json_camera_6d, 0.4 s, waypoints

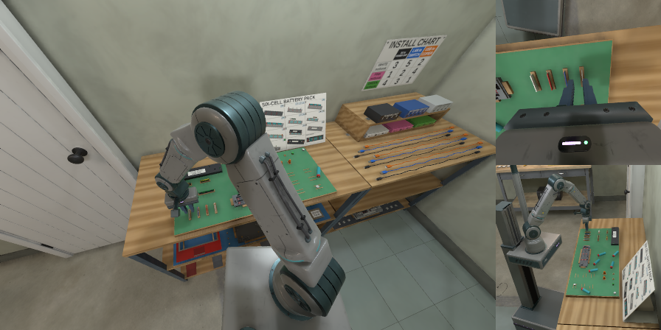R -247 188 695, 0 67 75, -97 19 -17, 16. Base. Camera 720, 0 -66 -75
{"arm": {"position": [-0.247, 0.188, 0.695], "rotation": [0.258, 0.720, -0.644, -0.966, 0.193, -0.172], "gripper": 0.016}, "base": [0.000, 0.000, 0.000]}

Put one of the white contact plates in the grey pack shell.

{"arm": {"position": [-0.258, 0.200, 0.704], "rotation": [0.275, 0.718, -0.639, -0.961, 0.200, -0.189], "gripper": 0.016}, "base": [0.000, 0.000, 0.000]}
